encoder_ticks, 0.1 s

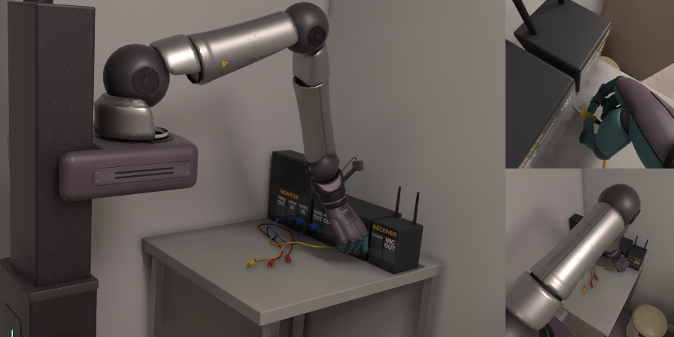R joints 10 73 17 82 95 -27 -17, 645 -4 31, 31 40 -86, 13 -92 -37, 1, tips 18 35 106, 19 57 108, 6 45 63, -10 42 56, -22 42 51. Torso joints 830. Base. Camera -483 -1042 556, 60 77 -22, 79 -60 7
2164,2875,2246,2984,3128,1737,1858,1,18,35,106,19,57,108,6,45,63,-10,42,56,-22,42,51,830,0,0,2048

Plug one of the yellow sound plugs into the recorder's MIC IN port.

2170,2882,2256,2964,3144,1731,1826,0,19,40,104,20,51,105,6,45,63,-10,43,55,-21,41,51,830,0,0,2048
